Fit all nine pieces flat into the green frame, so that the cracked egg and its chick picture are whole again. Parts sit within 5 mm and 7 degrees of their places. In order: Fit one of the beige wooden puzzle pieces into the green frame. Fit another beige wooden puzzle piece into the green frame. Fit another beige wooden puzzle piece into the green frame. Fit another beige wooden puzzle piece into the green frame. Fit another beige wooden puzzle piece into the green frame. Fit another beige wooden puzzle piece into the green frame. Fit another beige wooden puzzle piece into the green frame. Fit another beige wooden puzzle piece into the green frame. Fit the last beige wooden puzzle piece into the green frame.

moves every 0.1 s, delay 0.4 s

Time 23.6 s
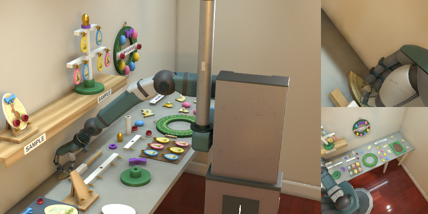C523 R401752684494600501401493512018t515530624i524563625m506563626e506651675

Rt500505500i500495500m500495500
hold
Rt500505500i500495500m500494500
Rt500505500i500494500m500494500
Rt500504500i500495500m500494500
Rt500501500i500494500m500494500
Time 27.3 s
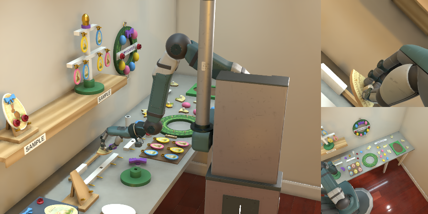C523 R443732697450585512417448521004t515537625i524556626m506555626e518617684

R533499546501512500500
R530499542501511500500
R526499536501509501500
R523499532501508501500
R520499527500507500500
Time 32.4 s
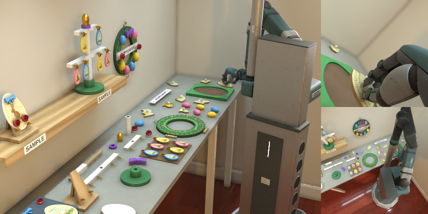C523 R596731902474584548460445574004t515537625i524556626m506555626e629615848

B523501575
B524502579
B525502584
B526502586
B526502586
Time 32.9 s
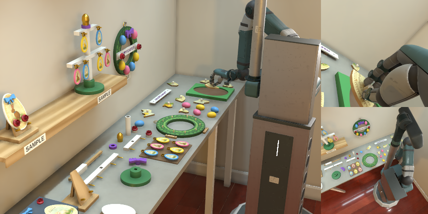C523 R576731895465584542446445564004t515537625i524556626m506555626e619615849

B527502587
B526502586
B525502583
B524502580
B523502575
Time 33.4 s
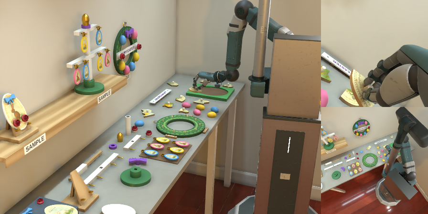C523 R550731878454584530430445546004t515537625i524556626m506555626e605615847

B522502569
B520502561
R500500500 B517501554
B514501545
B512501537
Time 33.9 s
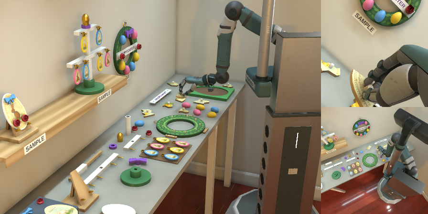C523 R531731854447584515420445523004t515537625i524556626m506555626e592615840

B509501528
R500500501 B506501518
B503501508
R501499501
hold
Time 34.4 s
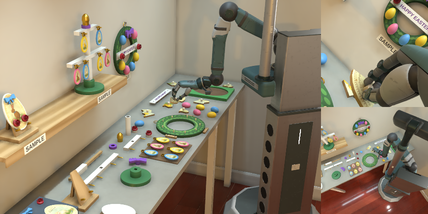C523 R522731837445584505417445508004t515537625i524556626m506555626e585615835

hold
hold
R501500508498503500500
R502501516495506500500
R503501526491509500500
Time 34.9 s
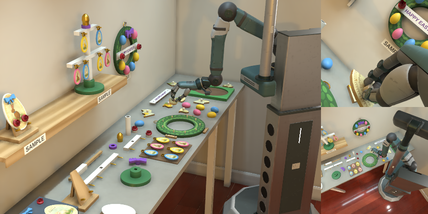C523 R521731834445584503417445505004t515537625i524556626m506555626e584615834

R504501534489512499500
R505501544486516497500
R505502553482519494500
R506502561479522492500
R507502566477525490500
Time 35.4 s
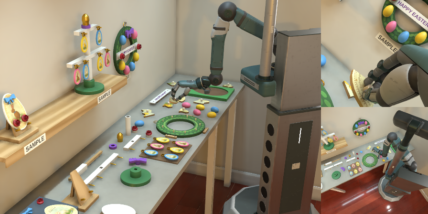C523 R522731840445584501417446515004t515537625i524556626m506555626e584615837

R507501568477526489500
R508502568476527488500
R508502567476527487500
R508503566477527487500
R508503566478527487500
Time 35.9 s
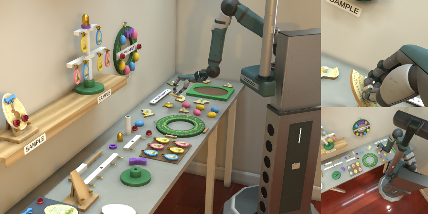C523 R524733867453588490426467559004t515537625i523556626m506555626e590611852

R509504565478528487500
R509504564479528488500
R510504563480528489500
R510505559483527490500
R509505554485525492500
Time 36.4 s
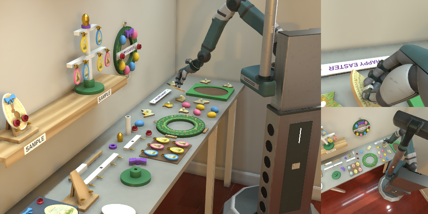C523 R528734896463589473458510590004t515537625i523556626m506555626e598609866

R508505548488522493500
R507505543490520495500
R506507536493517496500
R504510528494513497500
R502515517497508498500
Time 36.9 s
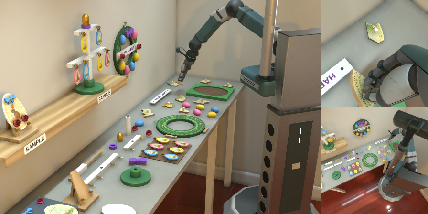C523 R532736927463584460510547588004t515537625i523556626m506555626e600621881

R501518508499503499500
R501516502500501500500
R501513500
R500507500
hold
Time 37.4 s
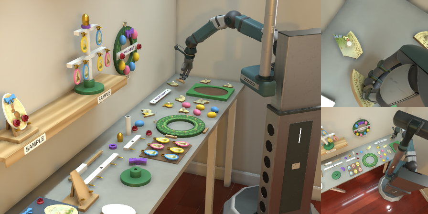C523 R534741947457581460541557571004t515537625i523556626m506555626e600637889

hold
hold
R500503500
R501507500
R501508499
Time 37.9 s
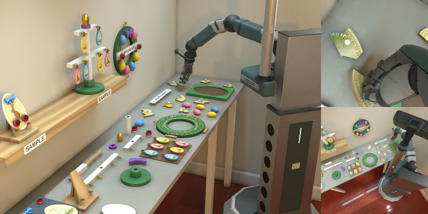C523 R534747947457581460541557571004t515537625i523556626m506555626e600642890

R501507499
R501506499
R501504500t500504498i500498499m500498499
R500502500t500501500i500499500m500499500
Rt500499500i500501500m500501500
Rt500497500i500503500m500503500
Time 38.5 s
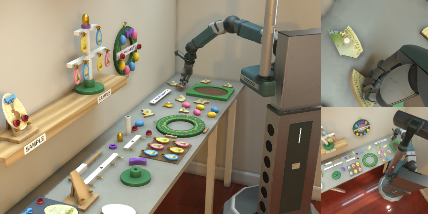C523 R535750947457581460541557571004t515537625i523556626m506555626e599644891

Rt500495500i500505500m500505500
Rt500491499i500510499m500511499
Rt500493500i500507500m500508500
Rt500496500i500504500m500505500
Rm500501500
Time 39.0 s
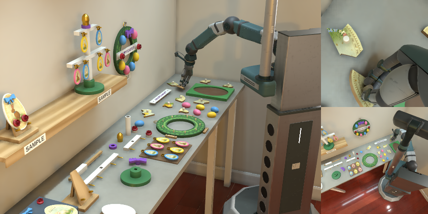C523 R535751947457581460541557571007t515535625i524558626m506557626e599644891

Rt500501500
Rt500501500
hold
R500498500t500502500i500499500m500499500
R500493500t500506498i500497499m500498499
R500487500500499500500t500501500i500499500m500499500
R501488500503495502500t500504499i500498499m500498499
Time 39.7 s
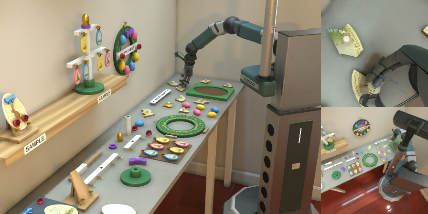C523 R535751947457581460541557571023t515528625i524566626m506566625e599644891

R500492499506490503500t500503500i500498500
R500496499509485505500t500504499
R499499499512482505500m500499500
R499500498516477505500t500497501i500501500m500500501
R498499497519472504500t500496501
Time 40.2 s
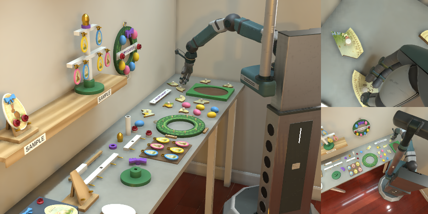C523 R535747947457581460537556574017t515532624i524564625m506564625e600641890

R498499497522468502500
R497500497523466499500
R497499497522466495500
R497499496521467493500
R496500496518471492500
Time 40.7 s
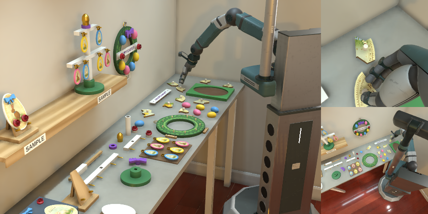C523 R534746946466588467497534594016t515532624i524563625m506563625e601632888

R496500497515475491500
R497500498511480492500
R498500498509485493500
R499503498505490496500
R500506499503494497500
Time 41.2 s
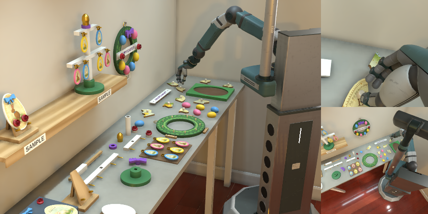C523 R534746945490599489445503584018t515531624i524563625m506563625e601629886

R500505500
hold
hold
hold
R500505498499501501500
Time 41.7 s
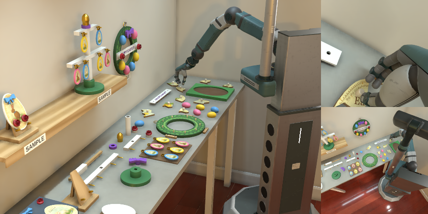C523 R533748945500600500429500570018t515531624i524563625m506563625e599630886

R500509497499502502500
R500511498499502501500
R500510499499502501500
R500509500
R500507500500500500500
hold
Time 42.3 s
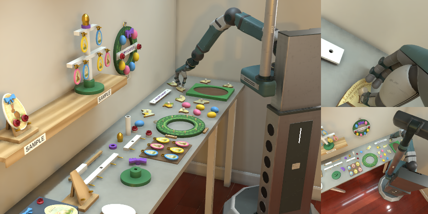C523 R533750945499600499430500571018t515531624i524563625m506563625e599632886

R500501500
Rt500505500i500496500m500495500
hold
Rt500505500i500496500m500495500
Rt500504500i500496500m500495500
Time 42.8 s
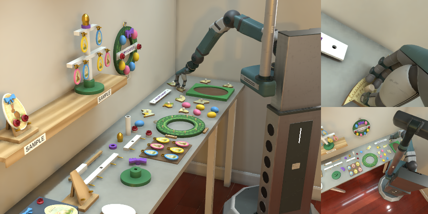C523 R533754944498600498431500572018t515531624i524563625m506563625e598635886

Rt500504500i500496500m500495500
Rt500499500i500496500m500499500
Rt500499500i500495500
Rt500503499i499500500m500498499
Rt500508498i499500499m500496498
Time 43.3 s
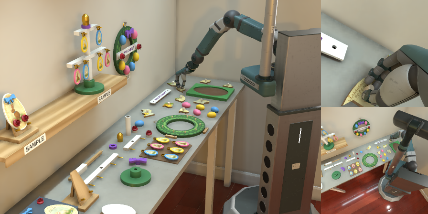C523 R533754944498600498431500572008t515536624i524559625m506558626e598635886

Rt500507499m500496499
R500499500
R500492500t500504499i500498500
R501484499
R505475498
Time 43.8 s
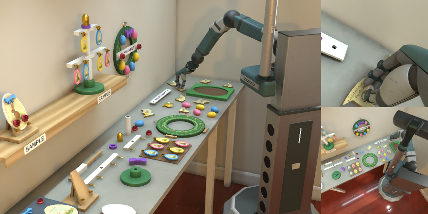C523 R533754944498600498431500572005t515536625i523556625m506556626e598635886

R512471495
R525477489500501500500
R538488483500502499500
R543496482500502499500
R541499483500502499500t500506498
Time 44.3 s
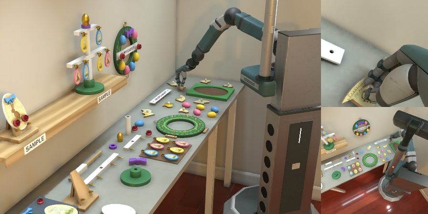C523 R534748944498600499431500572005t516537625i524556625m507556626e599630885

R536501485500502499500
R532503487500502499500
R525506490t499504498
R518509493500501500500t499504499
R510511496
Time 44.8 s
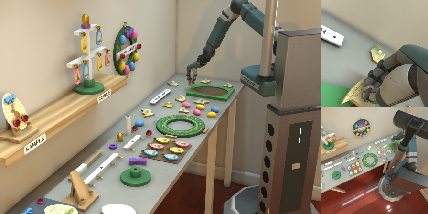C523 R552742936499600500433500574004t516537625i524556625m507556626e607615883

R504511499i500499499
hold
R500502500
R500500500500500500500
hold
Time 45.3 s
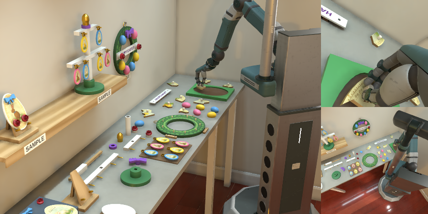C523 R563745931499600500435500576005t515537624i524556626m507556626e610613883

hold
R497500501501498500500
R494499501503496499500
R493499502503496499500
R494499502503496500500t500505498
R496500501
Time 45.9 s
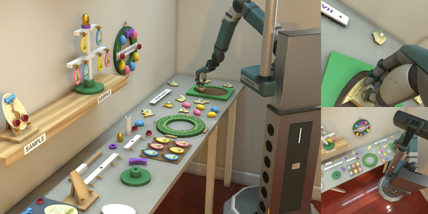C523 R563747931500600500435500576005t515537625i524556625m507556626e609614884

hold
hold
Rm500496498
Rt500505499
R501502499502500502500i499498500
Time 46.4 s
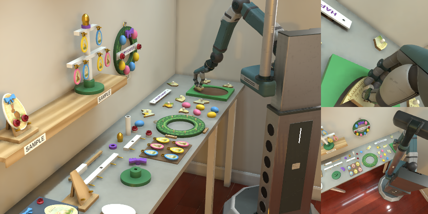C523 R561747932500600504430497572004t515537624i524556625m507556626e608615884

R502505499503501503500
R501507500
R500507500
R500506500
R500505500
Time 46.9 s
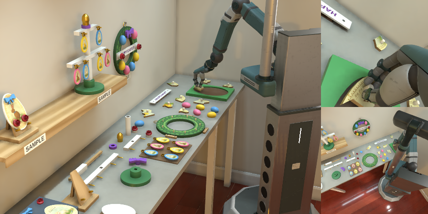C523 R561747932499600506430496572004t516537624i524557625m507556626e608615884

R498504501
R496502501500500501500
R497502500
R499502500
hold
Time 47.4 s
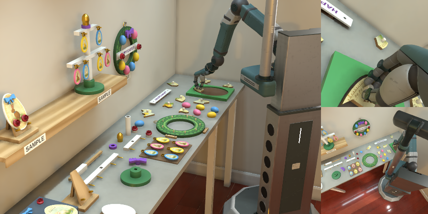C523 R561750932498600507431493572004t516537625i524556625m507556626e607618885

hold
hold
Rt500503499i500499499m500498499
Rt501500500i500499500m500499500
Rt500498500i500502500m500502500
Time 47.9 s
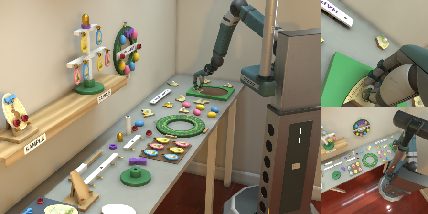C523 R560751932497600507431493572004t516537625i524556625m507556626e606619885

Rt500496500i500505500m500504500
Rt499493500i500507500m500508500
Rm500507499
Rt500496500i500503500m500504499
Rt500498500
Rm500499500
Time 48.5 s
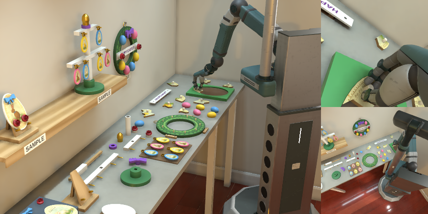C523 R560751932497600507431493572008t516535625i524558625m507558626e606619885

hold
R500498500
R500496500
R500493500t500501500
R501490500
R501487499
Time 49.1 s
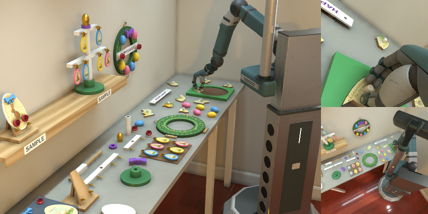C523 R560751932497600507431493572019t515530624i524564625m507563625e606619885

R500484500
R497483497501499500500
R492485491502498502500
R487489485505496505500
R484494481508496509500
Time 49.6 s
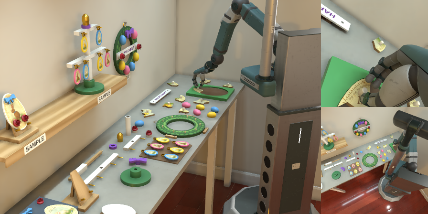C523 R560746932497600507431493572018t515530624i524564625m507563625e608616884

R481499477509495511500
R476501471509493512500
R471501469505492507500
R469500470497492498500
R470499474491493491500
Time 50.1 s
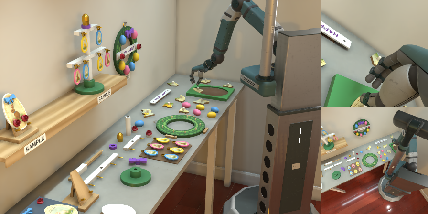C523 R554741926487598515428480567018t515530624i524564625m507563625e607612880

R474499478489494487500
R479501482489495486500
R482503484491496488500
R486507487494497493500
R491513492
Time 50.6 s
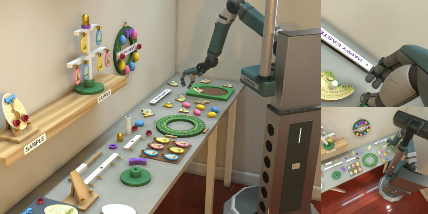C523 R540741913483598514421478558018t515530624i524564625m507563625e599613873

R495515496499499499500
R498513498
R500509499
hold
hold
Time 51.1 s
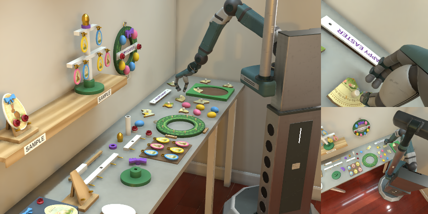C523 R532745905500600500416500554018t515530624i524564625m507563625e596615869

hold
R501505499
R501509498
R501511499
R500510500
R500509500
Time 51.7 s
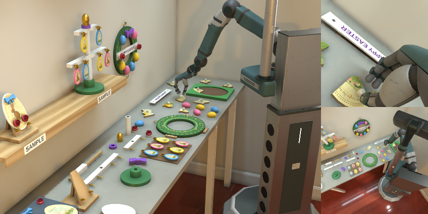C523 R532748905500600500416500554018t515530624i524564625m507563625e594618870

R500507500t500505500i500495500m500495500
hold
Rt500505500i500495500m500495500
Rt500505500i500495500m500495500
Rt500505500i500495500m500495500
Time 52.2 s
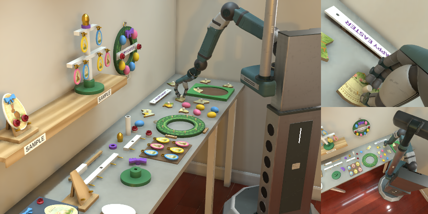C523 R532753904500600500416500554018t515530624i524564625m507563625e592622870

Rt499500500i500494500m500497500
Rt500503499i499498499m499499499
Rt500506497m499498498
Rt501508498
R500493500t501505498m500499499
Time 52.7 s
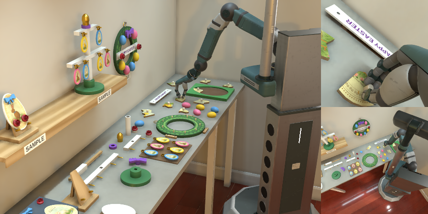C523 R532754904500600500416500554006t515536625i524557626m507556626e592622871

R500485500t500503499
R500475500501498500500
R501471499502496499500
R502477499505492496500
R503487499507487494500
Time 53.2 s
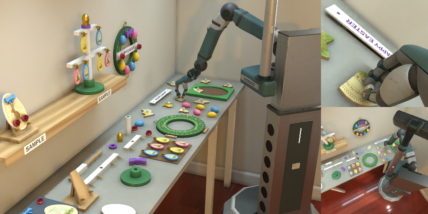C523 R532754904500600500416500554004t515537624i524557626m506556625e592622870

R503493499510481491500
R504495499512477489500
R505495499511475487500
R505496499510475486500
R504498499508478487500
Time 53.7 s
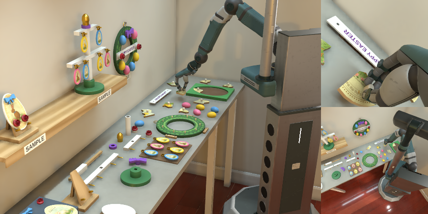C523 R533742904504600507410501544005t515537624i524557626m506556625e596613867

R503501499505483490500
R502508500503489493500
R502515500502493495500
R501516500
R500512500
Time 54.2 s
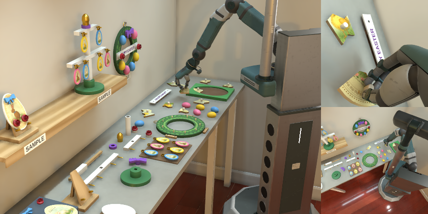C523 R536740905518593530402518504005t515537624i524557626m506556625e597611866

R500507500
hold
hold
R501500500500500500500
hold
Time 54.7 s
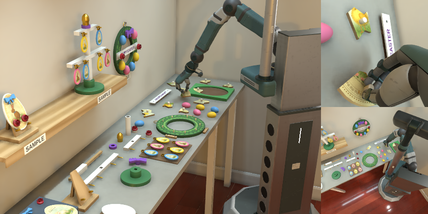C523 R537746905522591536404526493005t515537624i524557626m506556625e594615867

R500503499500499500500
R499507499500498499500
R499508499500498499500
R499507500500498499500
R500505499500498499500
R500504499t500502499m500499500
R500502500500499500500t500501500i500499500m500499500
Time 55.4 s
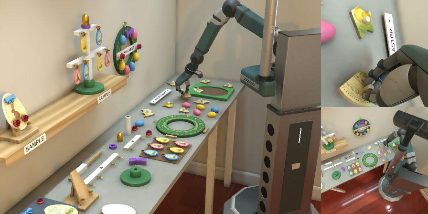C523 R537747904521591536404526493005t515537624i524557626m506556625e593617867

Rt500499500i500501500m500501500
Rt500497500i500504500m500503500
R500500500500500500500t500495500i500506500m500506500
Rt500492500i500508500m500509500
Rt500494500m500506500
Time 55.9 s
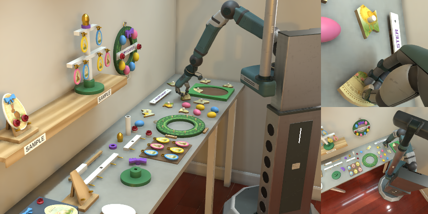C523 R537750904522590537404528490005t515536624i524557626m506556625e592619868

Ri500503500
Rm500501500
hold
hold
hold
